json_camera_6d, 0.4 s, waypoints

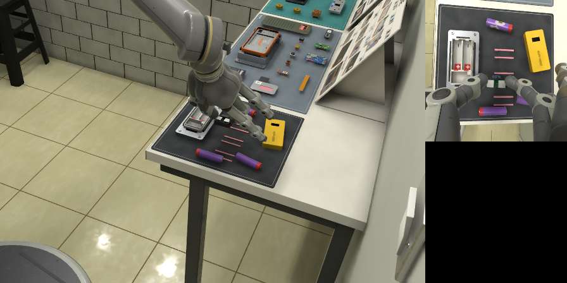R 25 -62 1139, 18 46 87, 92 25 -32, 29, tips 0 -27 176, 30 105 172, 0 25 178, -30 105 172. Camera 751, 7 -77 -63
{"arm": {"position": [0.025, -0.062, 1.139], "rotation": [0.361, -0.854, 0.376, 0.916, 0.248, -0.316], "gripper": 0.029, "thumb": [0.000, -0.027, 0.176], "index": [0.030, 0.105, 0.172], "middle": [0.000, 0.025, 0.178], "ring": [-0.030, 0.105, 0.172]}}

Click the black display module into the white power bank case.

{"arm": {"position": [-0.041, -0.078, 1.168], "rotation": [0.330, -0.841, 0.430, 0.930, 0.210, -0.303], "gripper": 0.014, "thumb": [0.000, -0.017, 0.173], "index": [0.030, 0.098, 0.175], "middle": [0.000, 0.011, 0.173], "ring": [-0.030, 0.098, 0.175]}}
